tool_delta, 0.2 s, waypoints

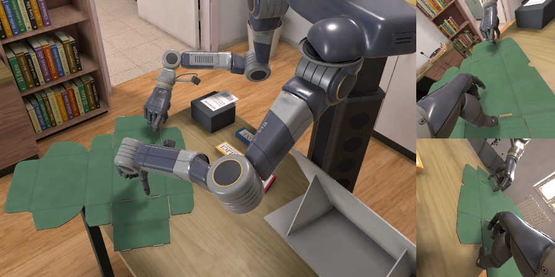R -177 889 1093, -13 99 -7, -28 -11 -95, 26, tips 16 18 107, 16 75 107, 6 43 74, -10 40 65, -21 39 59. L -203 863 817, 10 99 2, 42 -3 -91, 49, tips 15 -3 124, 16 -90 125, 6 -44 74, -10 -40 66, -21 -39 60. Base. Camera 903, -1 65 76, 100 1 0

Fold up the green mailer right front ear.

R500500500500500500502t501499499i500501500m500500501r500500501l500500501 L490462505502491504501t500500500i500500500m500500500r500500500l501500500 B500500500
